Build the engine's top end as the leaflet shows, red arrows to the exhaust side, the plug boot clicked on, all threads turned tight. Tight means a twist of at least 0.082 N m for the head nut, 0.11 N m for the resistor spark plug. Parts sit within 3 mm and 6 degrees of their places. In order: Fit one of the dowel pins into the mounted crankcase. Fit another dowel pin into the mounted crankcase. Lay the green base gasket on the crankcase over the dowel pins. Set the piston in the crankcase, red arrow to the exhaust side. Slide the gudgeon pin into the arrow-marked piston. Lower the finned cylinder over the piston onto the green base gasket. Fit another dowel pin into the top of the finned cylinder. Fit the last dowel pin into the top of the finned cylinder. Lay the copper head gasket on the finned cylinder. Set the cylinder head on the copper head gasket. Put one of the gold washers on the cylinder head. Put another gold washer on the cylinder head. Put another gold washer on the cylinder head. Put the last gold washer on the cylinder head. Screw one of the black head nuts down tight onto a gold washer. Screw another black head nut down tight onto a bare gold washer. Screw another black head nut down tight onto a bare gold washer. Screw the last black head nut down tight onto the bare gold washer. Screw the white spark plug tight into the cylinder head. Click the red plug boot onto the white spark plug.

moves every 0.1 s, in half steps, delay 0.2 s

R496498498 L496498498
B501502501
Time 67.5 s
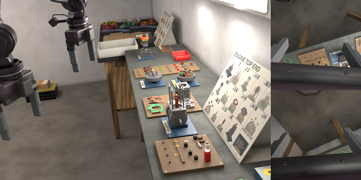C522 R422587420500600500533500594110e386480360 L450577503500600500533500594110e382489532

B503507504
R498500501 B507513508
B511520512
L504502505 B514527515
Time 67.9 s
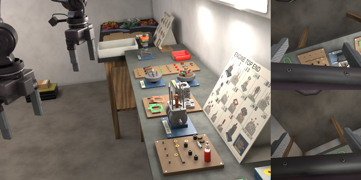C522 R423587421500600500533500595110e387480362 L450576504500600500533500595110e382489533

B516533519
B519538522
B521542524
B523547527
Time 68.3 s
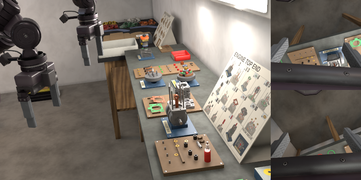C522 R434587436500600500528500596110e399480373 L457577520500600500528500596110e387489544

B524550529
B525553530
B526555531
B527556532
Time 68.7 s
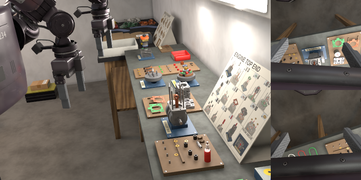C522 R449587460500600500519500598110e420480393 L466577546500600500519500598110e393489563

B527555532
B527555532
B526554531
B525551530
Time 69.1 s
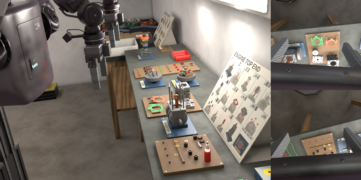C522 R464587487500600500511500599110e442480421 L472577574500600500511500599110e399489586

B523548528
B522545526
B520541523
B517535520
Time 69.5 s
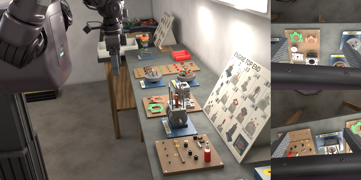C522 R477587519500600500500500600110e461480448 L477577606500600500501500600110e402489609

B514529517
B512523514
R497498492 B509517510
B506510506
